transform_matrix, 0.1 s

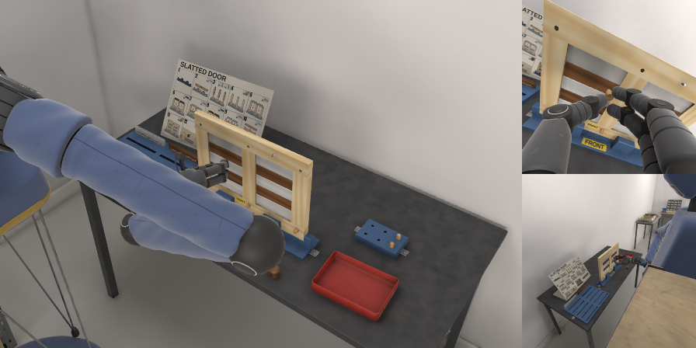R 601 -326 238, 97 0 -25, 9 -93 35, 2, tips 0 -14 176, 15 14 178, -15 7 176. Base. Camera -397 -1228 1331, 62 46 -64, 60 -80 0
matrix: 0.237 0.089 0.967 0.601 0.363 -0.932 -0.003 -0.326 0.901 0.352 -0.253 0.238; gripper: 0.002; thumb: 0.000 -0.014 0.176; index: 0.015 0.014 0.178; middle: -0.015 0.007 0.176
base: 0.000 0.000 0.000

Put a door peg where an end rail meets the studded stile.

matrix: 0.207 0.069 0.976 0.599 0.325 -0.946 -0.002 -0.310 0.923 0.317 -0.218 0.244; gripper: 0.000; thumb: 0.000 -0.009 0.174; index: 0.015 0.005 0.175; middle: -0.015 0.007 0.177
